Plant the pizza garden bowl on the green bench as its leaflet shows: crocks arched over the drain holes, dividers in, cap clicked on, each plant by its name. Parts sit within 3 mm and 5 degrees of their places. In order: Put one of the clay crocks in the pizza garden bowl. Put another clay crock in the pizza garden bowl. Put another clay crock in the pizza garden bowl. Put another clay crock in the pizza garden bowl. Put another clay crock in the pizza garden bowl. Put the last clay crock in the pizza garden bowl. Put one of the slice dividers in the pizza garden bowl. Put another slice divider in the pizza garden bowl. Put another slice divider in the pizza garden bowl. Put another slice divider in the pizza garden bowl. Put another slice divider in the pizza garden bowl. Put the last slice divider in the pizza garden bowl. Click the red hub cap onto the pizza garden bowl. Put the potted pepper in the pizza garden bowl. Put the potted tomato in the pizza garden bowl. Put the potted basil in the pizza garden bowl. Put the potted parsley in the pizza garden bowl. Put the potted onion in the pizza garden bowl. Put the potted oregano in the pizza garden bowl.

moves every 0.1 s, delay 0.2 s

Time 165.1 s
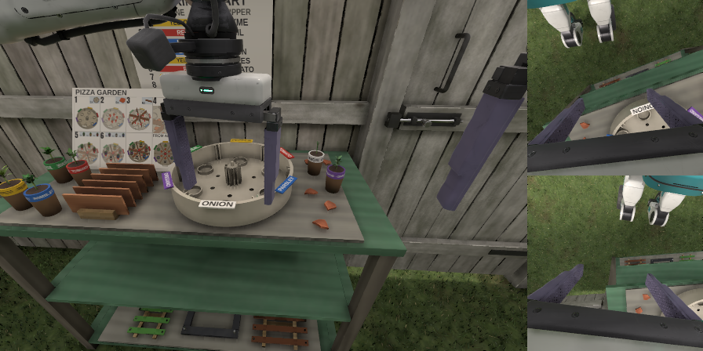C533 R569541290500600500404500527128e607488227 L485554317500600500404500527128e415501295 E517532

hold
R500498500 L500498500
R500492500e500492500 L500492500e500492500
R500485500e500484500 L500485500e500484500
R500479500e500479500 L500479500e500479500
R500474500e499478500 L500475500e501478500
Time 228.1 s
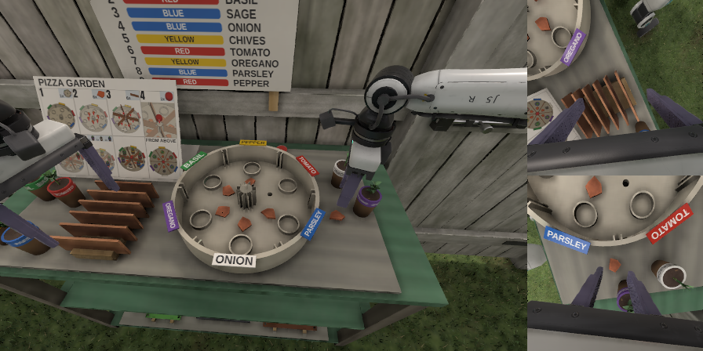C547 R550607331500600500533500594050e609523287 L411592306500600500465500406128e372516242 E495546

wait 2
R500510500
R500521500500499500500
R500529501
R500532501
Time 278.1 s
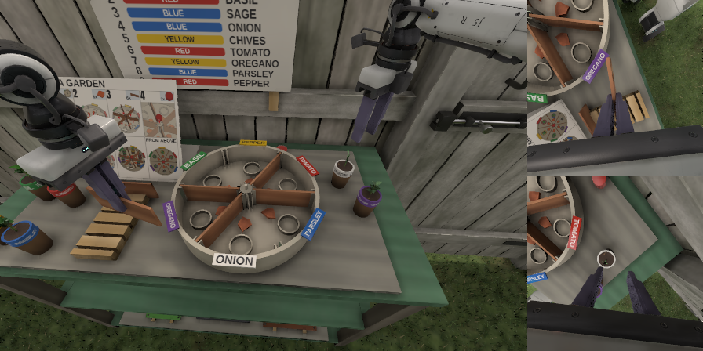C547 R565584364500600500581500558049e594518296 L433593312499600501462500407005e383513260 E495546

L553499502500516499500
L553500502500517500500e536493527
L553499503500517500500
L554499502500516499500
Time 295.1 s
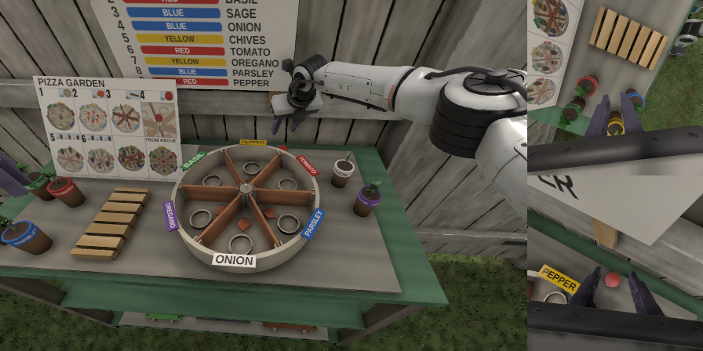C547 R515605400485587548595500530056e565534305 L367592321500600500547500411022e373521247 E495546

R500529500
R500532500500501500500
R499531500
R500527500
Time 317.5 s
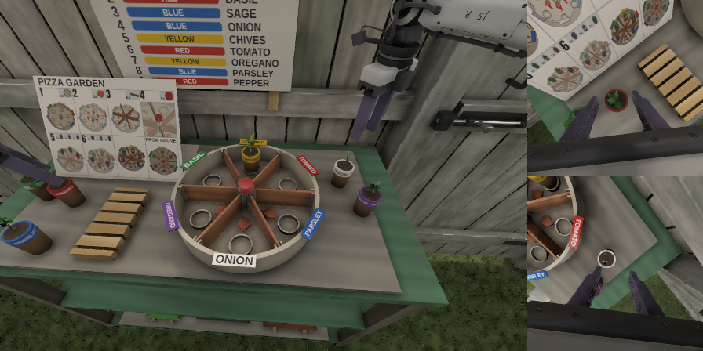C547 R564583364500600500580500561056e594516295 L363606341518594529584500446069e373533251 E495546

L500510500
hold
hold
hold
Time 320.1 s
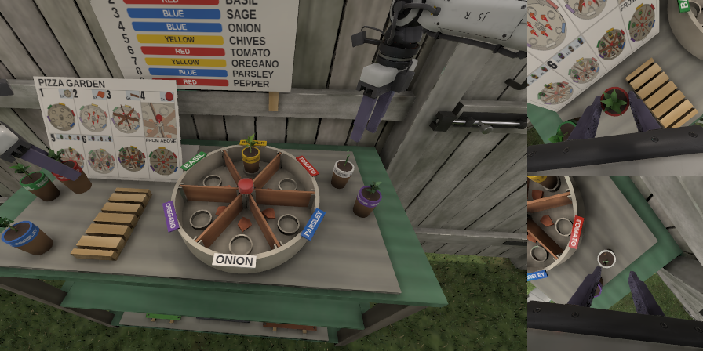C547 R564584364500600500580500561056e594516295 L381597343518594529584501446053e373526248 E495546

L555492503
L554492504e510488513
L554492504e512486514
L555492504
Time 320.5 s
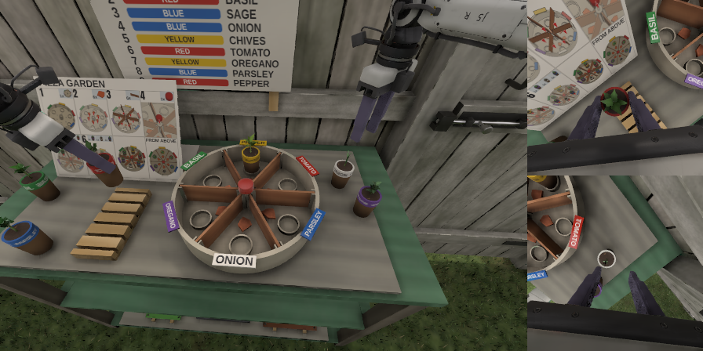C547 R564584364500600500580500561056e594516295 L405593345518594529584501446053e376522252 E495546

L555493503
L554493503
L554492504
L555492504e525487522
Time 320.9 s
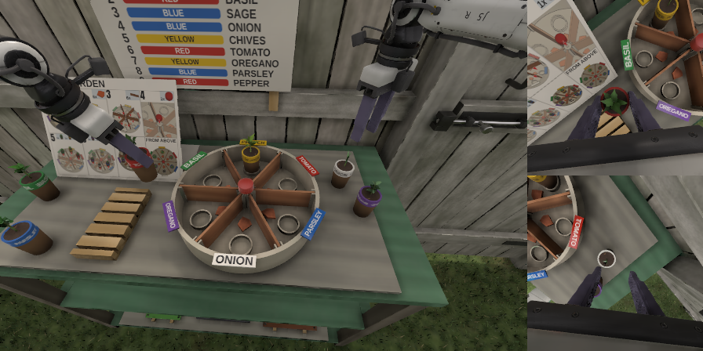C547 R564584364500600500580500561056e594516295 L429590347518594529584501446053e383517261 E495546

L554493504e528486522
L554493503
L554492503
L554492504
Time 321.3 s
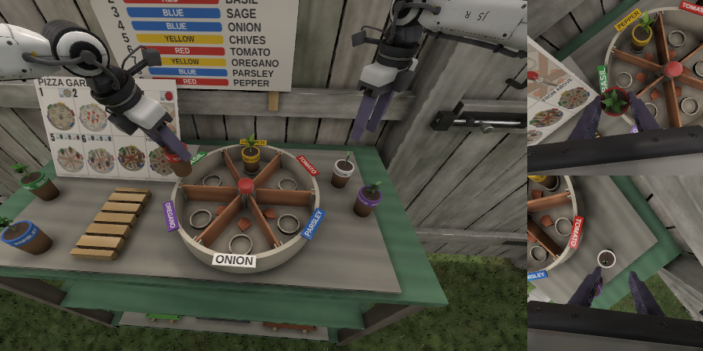C547 R564584364500600500580500561056e594516295 L453587349518594529584501446053e395511271 E495546

L554493504
L555494504
L555495503
L554497503e544496515
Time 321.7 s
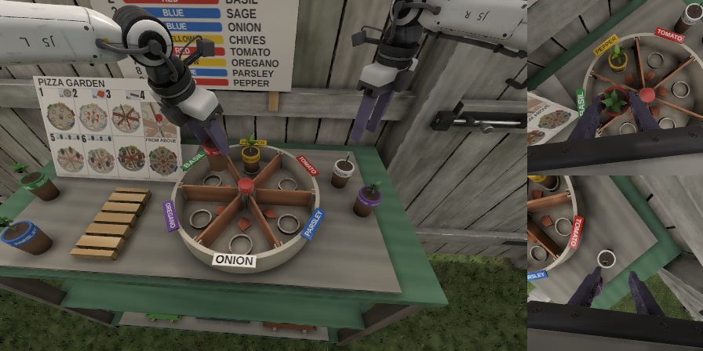C547 R564584364500600500580500561056e594516295 L477584351518594529584500446053e411509280 E495546

L554501504
L554505504
L551513503
L547520503
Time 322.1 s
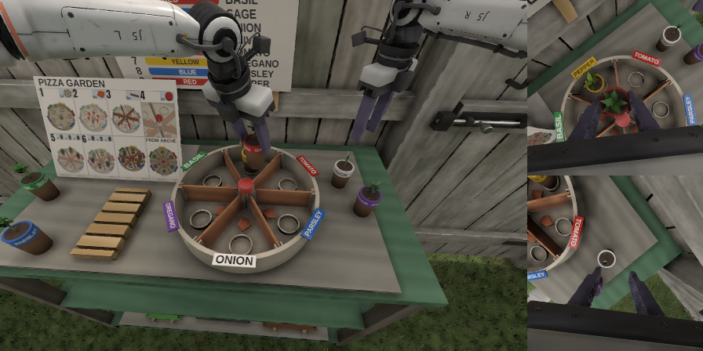C547 R564584364500600500580500561056e594516295 L501584353518594528584500446053e431510287 E495546

L536529503
L524534502
L511532502
L503526501
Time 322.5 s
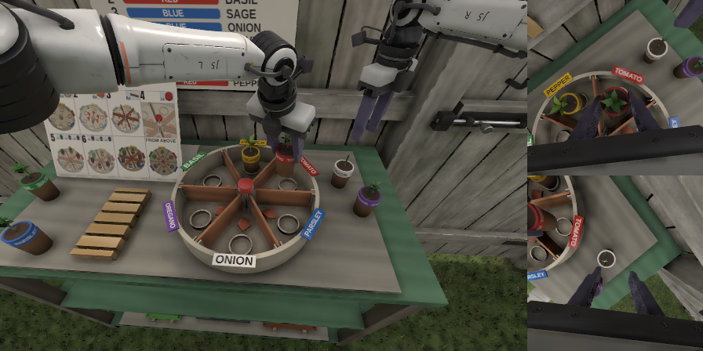C547 R564584364500600500580500561056e594516295 L518598354518594528584500446053e446518290 E495546

L500514501
L500504500
hold
hold
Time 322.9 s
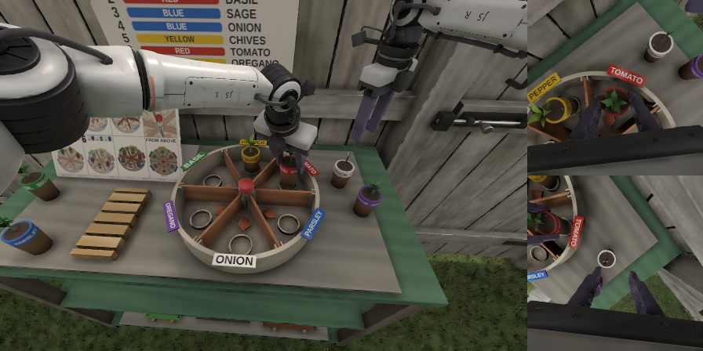C547 R564584364500600500580500561056e594516295 L518603354518594529584500446053e447522291 E495546

L500506499
L500512499
L500513500
L500510500
L500506500
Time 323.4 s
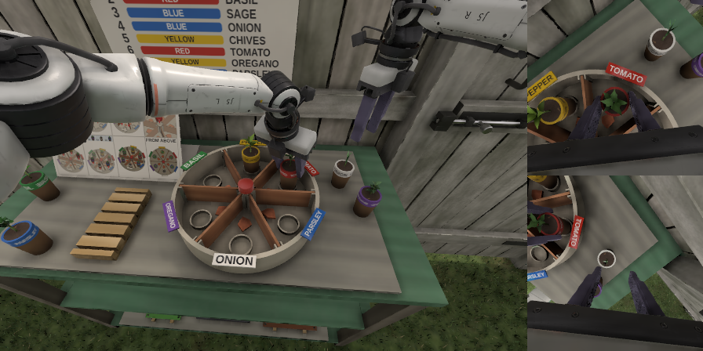C547 R564584364500600500580500561056e594516295 L518608354518594529584500446053e448524291 E495546

hold
hold
hold
L500500500500500500516
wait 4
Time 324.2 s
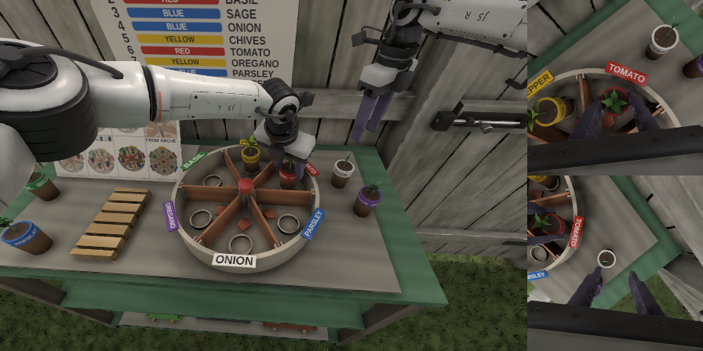C547 R564584364500600500580500561056e594516295 L518609354518594529584500446053e448525291 E495546

hold
hold
hold
L500486500
L500471500
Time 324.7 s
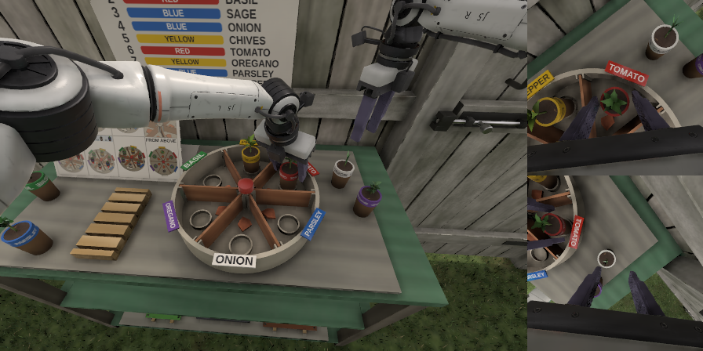C547 R564584364500600500580500561056e594516295 L518609354518594529584500446069e448525291 E495546

L500461500
L499459500
L496463501500499500500
L490472500500498500500e494481495
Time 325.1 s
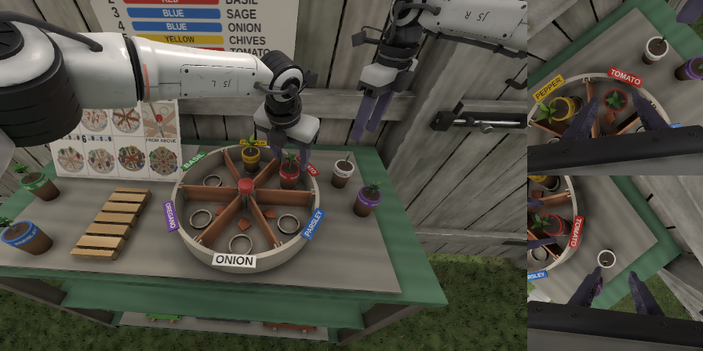C547 R564584364500600500580500561056e594516295 L518594354518594529584500446069e446517290 E495546

L477482499499496500500
L462490500499493500500
L452496500500491500500
L447500499500489500500
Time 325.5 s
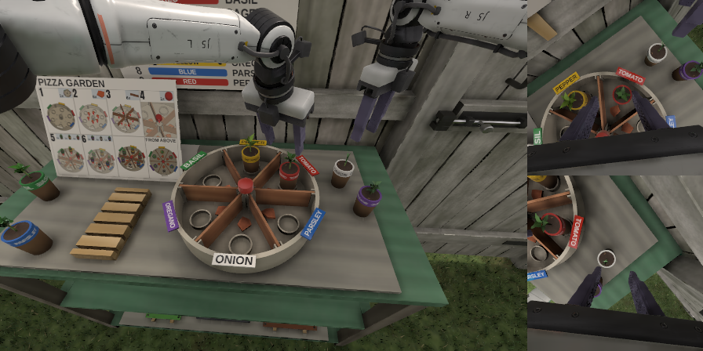C547 R564584364500600500580500561056e594516295 L505584354516594530588500453069e439510288 E495546

L446502498499489500500
L446502499499489501500
L446502499500490501500
L445502499500490500500
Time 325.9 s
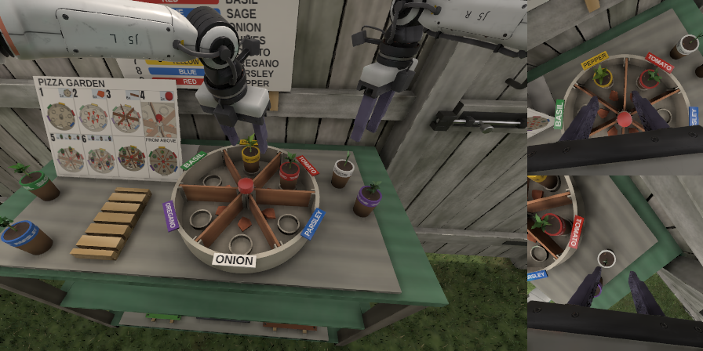C547 R564584364500600500580500561056e594516295 L485585353511594532594500466069e421506283 E495546

L445502498499489500500
L445502499499489501500e471497484
L446502499500489501500e473497483
L446502499500489500500e474499483
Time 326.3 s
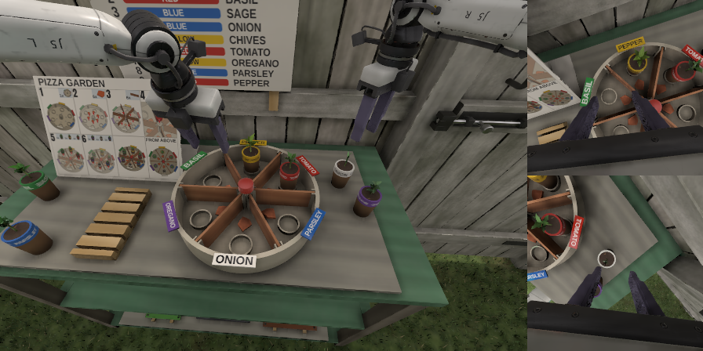C547 R564584364500600500580500561056e594516295 L461586352506594534598500482069e406505276 E495546

L446502498499489500500
L446502498499490500500
L446502499500490501500e474510483
L445502499500489501500e475514484
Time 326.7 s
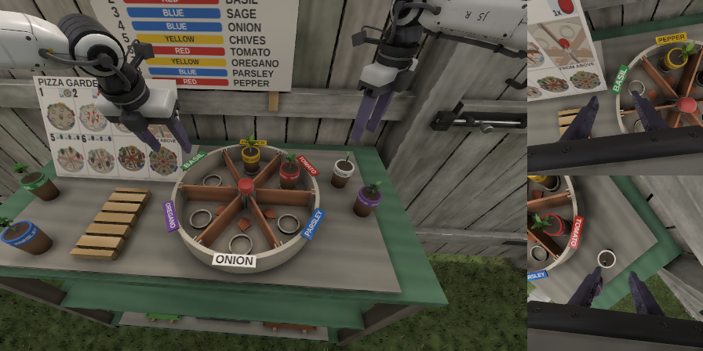C547 R564584364500600500580500561056e594516295 L437587351501594534600499498069e394506268 E495546

L445502498500489500500
L446502498500489500500
L446502499500489501500
L446502499500489501500e484514486
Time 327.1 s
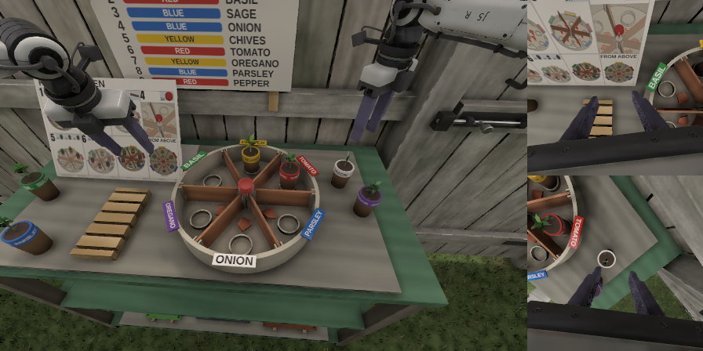C547 R564584364500600500580500561056e594516295 L410588350495594534599500517069e384511260 E495546

L445502498500489500500
L445502498500489500500
L446501499500490501500
L446502498500490501500
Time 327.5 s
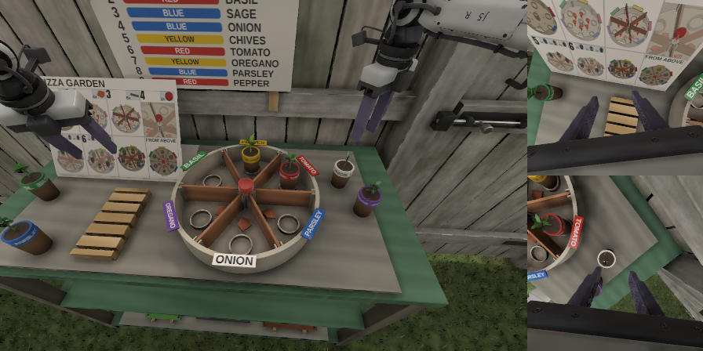C547 R564584364500600500580500561056e594516295 L389588349490594533595499531069e378517254 E495546

L446502498500489500500
L446502498500489500500
L446502499500489501500e501503503
L447501499500489501500e503503506
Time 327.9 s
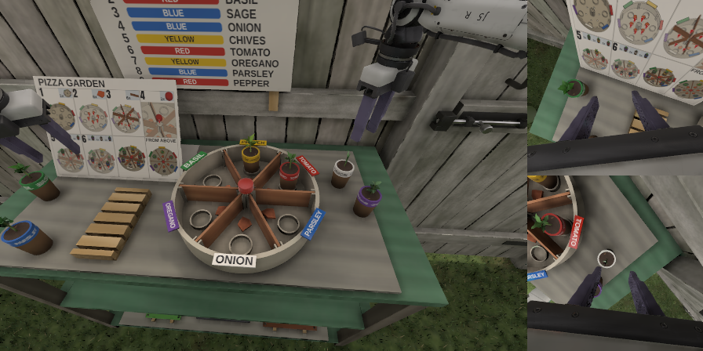C547 R564584364500600500580500561056e594516295 L362589347485594530588499547069e376520252 E495546

L451503499500490501500e504507508
L457507498500492501500e504509510
L469512499500494501500e505507509
L482514500501496501500e502507506
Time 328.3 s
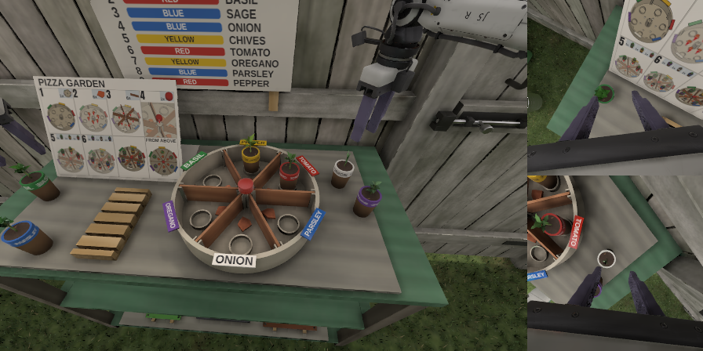C547 R564584364500600500580500561056e594516295 L342592346480594527581500559069e378523256 E495546

L492509500
hold
L500500500500500500500
L500500500
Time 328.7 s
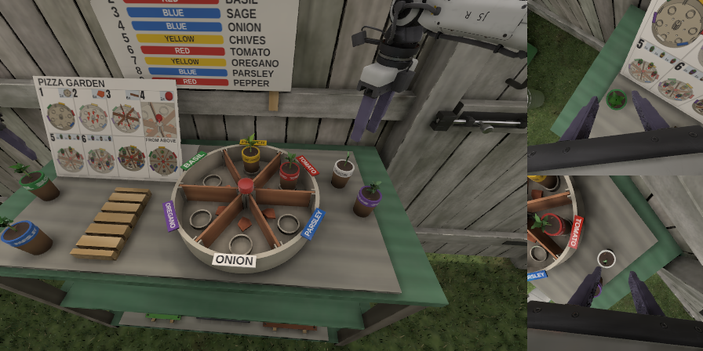C547 R564584364500600500580500561056e594516295 L338595346479594527579500561069e378525257 E495546

hold
L500502500
L500513500
L500526501
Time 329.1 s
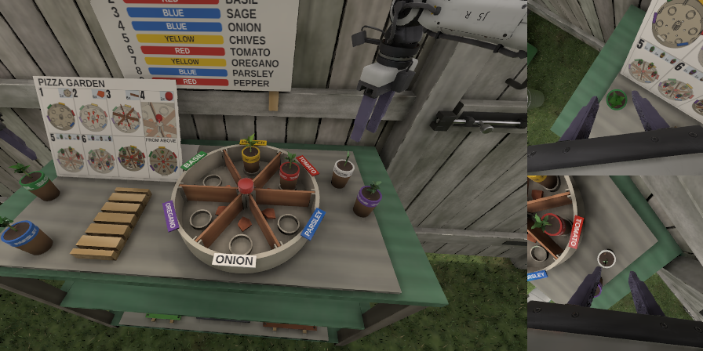C547 R564584364500600500580500561056e594516295 L338596346479594527579500561069e378525258 E495546

L500534501
L500534501
L500528500
L500519500
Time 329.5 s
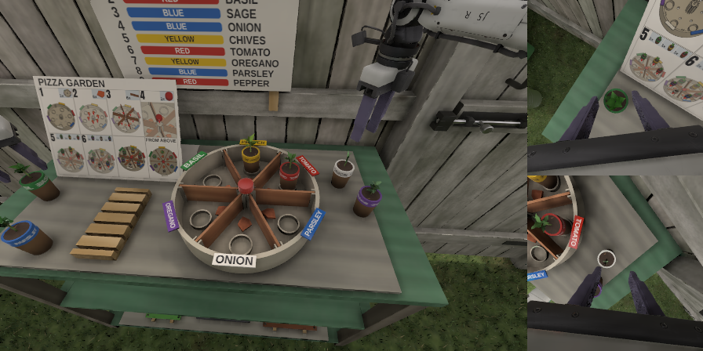C547 R564584364500600500580500561056e594516295 L338608346479594527579500561069e379531259 E495546

L500510500
hold
hold
hold
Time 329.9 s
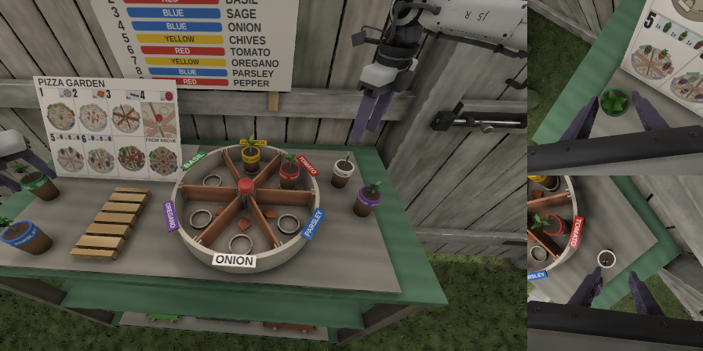C547 R564584364500600500580500561056e594516295 L338614346479594527580500561069e379533260 E495546

L500500500500500500460
L500500500500500500460
L500500500500500500460
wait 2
L500500500500500500460
L500500500500500500490
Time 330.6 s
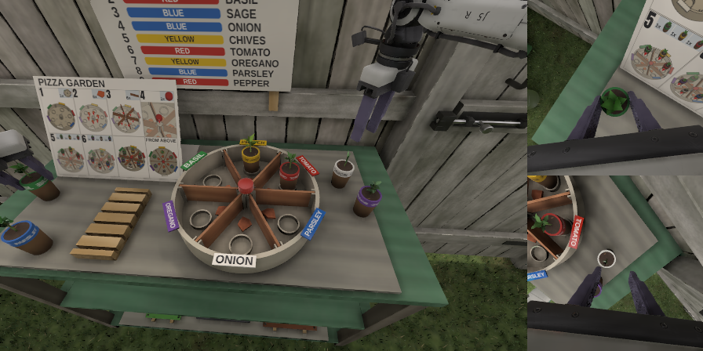C547 R564584364500600500580500561056e594516295 L338614346479594527580500561053e379533260 E495546

L500500500500500500490
L500500500500500500490
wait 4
L506491500
L514482501500501500500
L529479502500502500500
L542482502500503500500
L549485503499503500500
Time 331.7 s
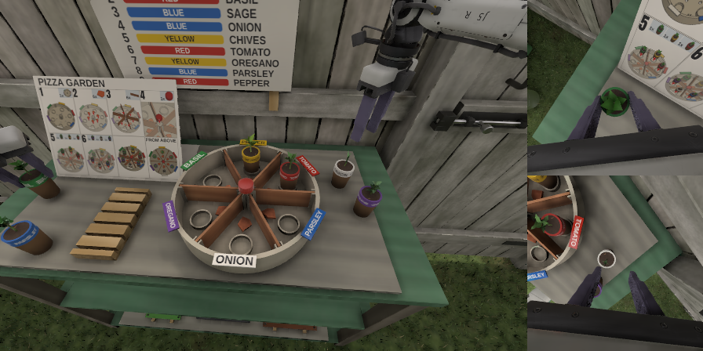C547 R564584364500600500580500561056e594516295 L343609347479594527580500560053e377529257 E495546

L552486504499503500500e501492499
L554486504500503499500e503491503
L553487504500503499500e505490504
L553487504500504499500e508490509
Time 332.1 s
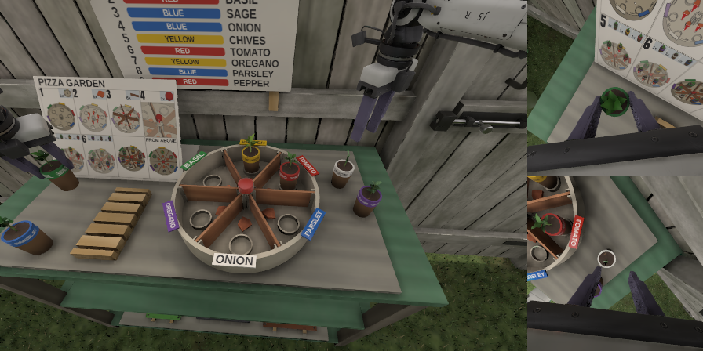C547 R564584364500600500580500561056e594516295 L365602349480594528583501556053e377524256 E495546

L552487504500504500500
L553487503500503500500
L553486504500503499500
L552487503499504499500
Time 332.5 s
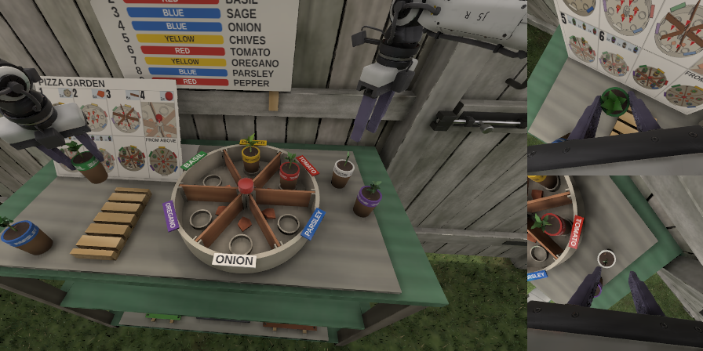C547 R564584364500600500580500561056e594516295 L391596351482594530586500552053e382519260 E495546

L552487503499504500500
L553487504500503500500e522486517
L553488504500503500500
L553489504500503499500
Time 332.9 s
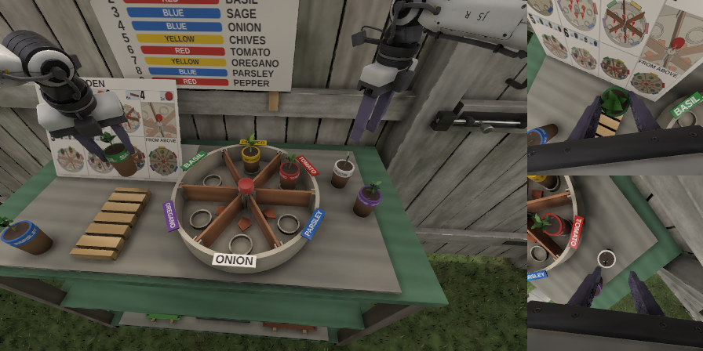C547 R564584364500600500580500561056e594516295 L411591353483594530588501548053e390514268 E495546

L553492503500504499500
L554495503500504500500
L554500504500503500500
L551507504500503499500
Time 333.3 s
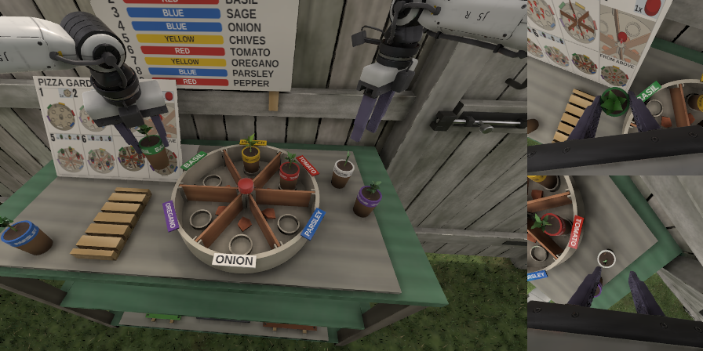C547 R564584364500600500580500561056e594516295 L437586355485594531591501542053e401511276 E495546

L546516503501503499500
L535525502501503500500e525508514
L523531502
L511530501
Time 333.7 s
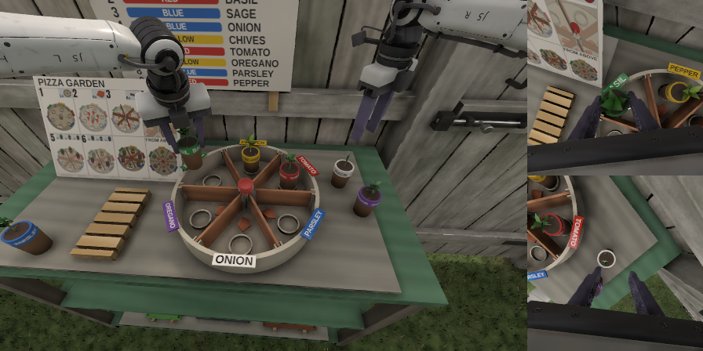C547 R564584364500600500580500561056e594516295 L456591356487594531592500539053e414513283 E495546

L503524500
L501513500
hold
L500500500
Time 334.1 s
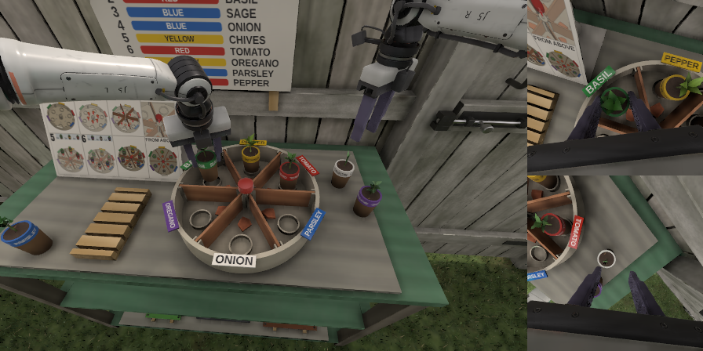C547 R564583364500600500580500561056e594516295 L460603357487594531592500538053e417518286 E495546

hold
L499501500
L499506500
L500511500
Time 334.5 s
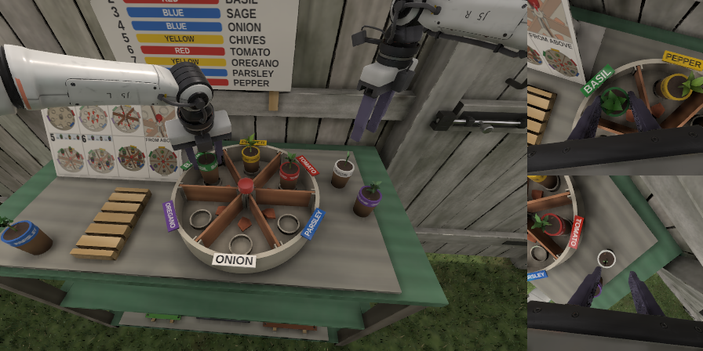C547 R564583364500600500580500561056e594516295 L460604357487594532592500538053e417518286 E495546

L500512500
L500511500
L500506500
hold
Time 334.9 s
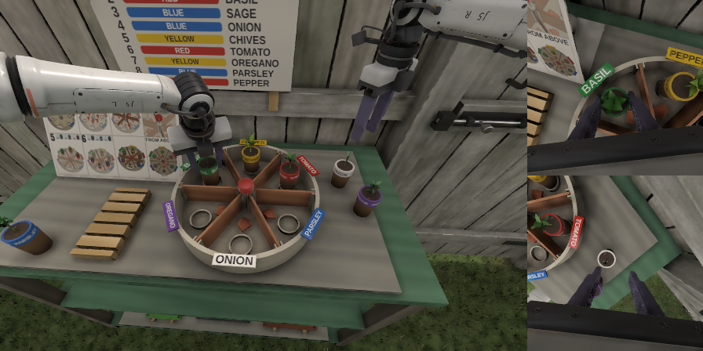C547 R564584364500600500580500561056e594516295 L460609357487594531592500538053e417521287 E495546

L500500500
hold
L500500500500500500516
hold
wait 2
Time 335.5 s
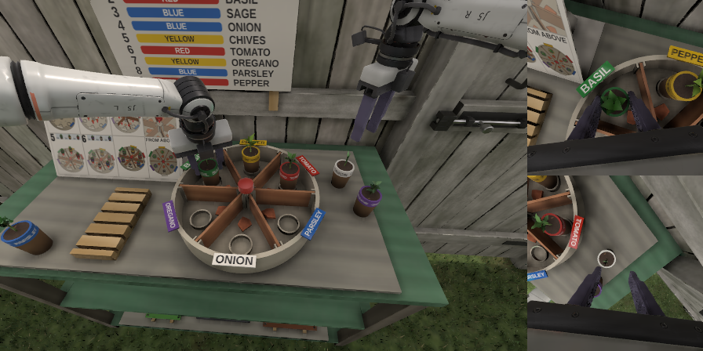C547 R564584364500600500580500561056e594516295 L460609357487594532592500538068e417521287 E495546

hold
hold
L500485500
L500470500
L500460500
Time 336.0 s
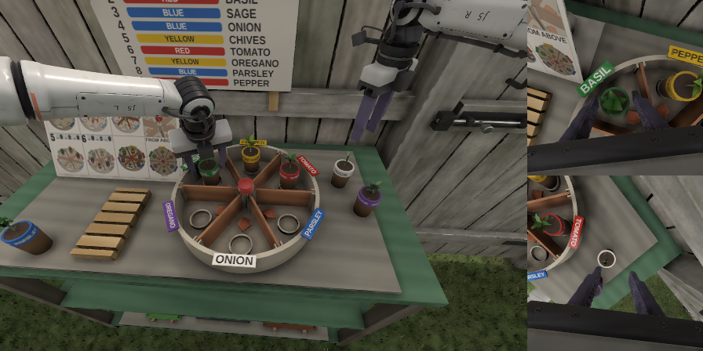C547 R564584364500600500580500561056e594516295 L460607357487594532592500538069e417520286 E495546

L499459499
L495464498499499500500
L490473495498499500500
L477484488497498499500e481489488
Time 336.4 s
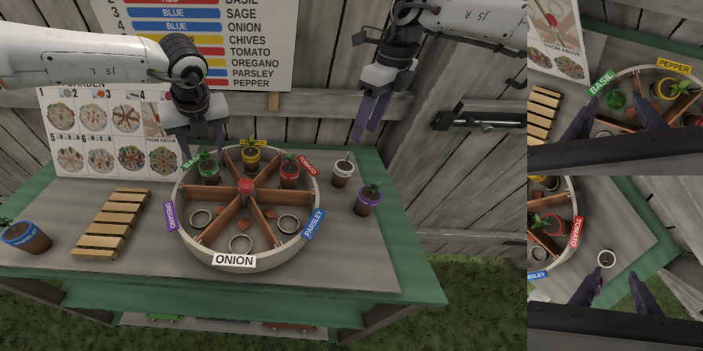C547 R564584364500600500580500561056e594516295 L458588356487594531592500539069e415512284 E495546

L464492481495497498500e470492483
L455498478494497497500
L452502476493497497500
L451503475493496497500
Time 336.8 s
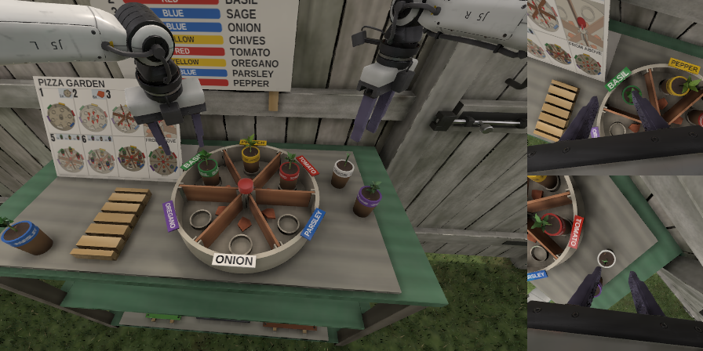C547 R564584364500600500580500561056e594516295 L442585348489596524591500542069e403510276 E495546

L451503474493496497500
L451503474493496497500
L451504475493496497500
L451504475493496497500e475506473
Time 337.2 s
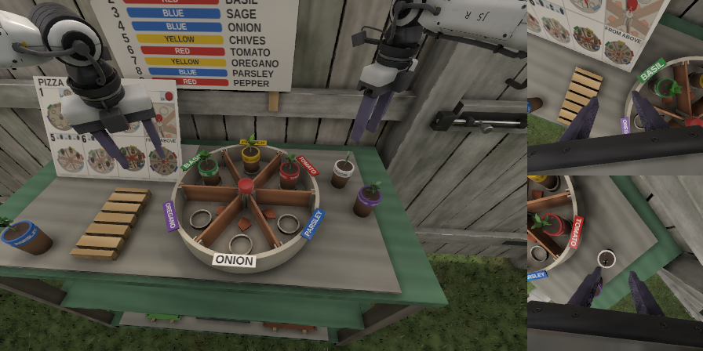C547 R564584364500600500580500561056e594516295 L421587336493599514588499548069e387513265 E495546

L451503475494496497500
L451502475494496497500
L451503475493496497500
L451503475493496497500
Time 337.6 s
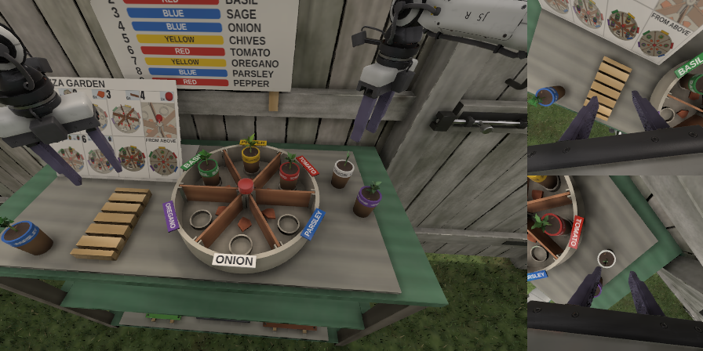C547 R564584364500600500580500561056e594516295 L399588325498600505585499553069e377517252 E495546

L451503475494496497500
L451503475494497497500
L452503475494497497500
L456505477494496497500e495504488
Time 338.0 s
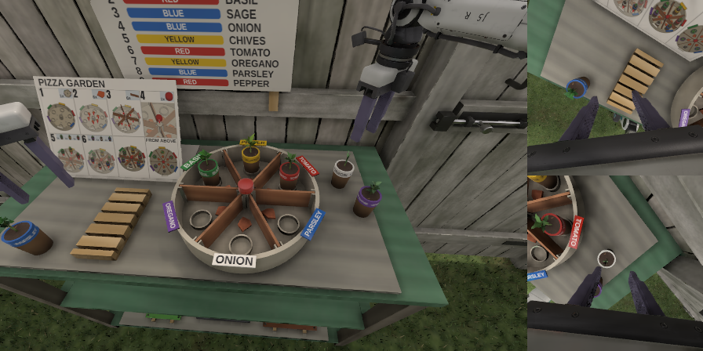C547 R564584364500600500580500561056e594516295 L378589313504600496582499557069e371522242 E495546

L461508480495497498500
L472512486496498499500
L483515491
L492510496499499500500
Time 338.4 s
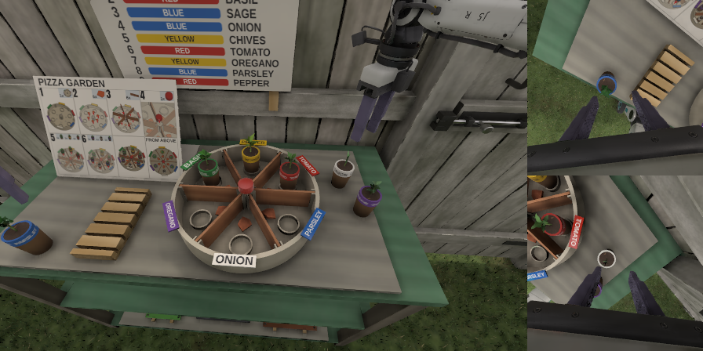C547 R564584364500600500580500561056e594516295 L364592306508599490580500560069e369524238 E495546

hold
hold
hold
hold
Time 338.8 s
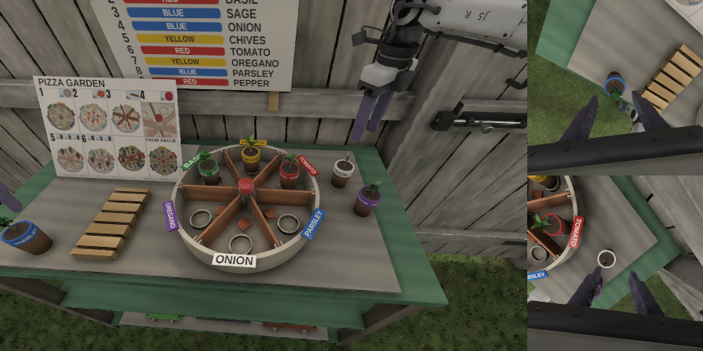C547 R564584364500600500580500561056e594516295 L362595305509599489579500561069e369525238 E495546

hold
L500513501
L500527501
L500535500
L500534500
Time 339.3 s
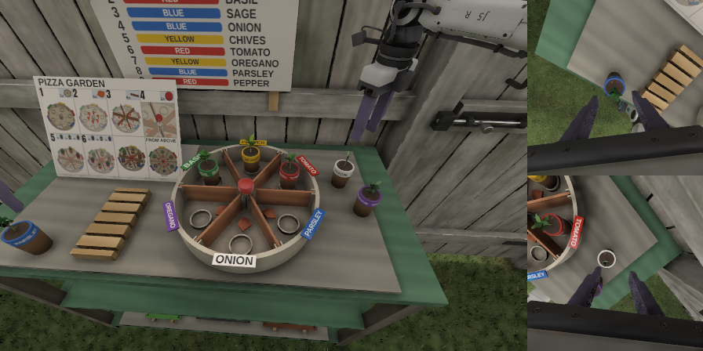C547 R564584364500600500580500561056e594516295 L362599305508599489579500561069e369526239 E495546

L500528500
L500520500
L500510500
hold
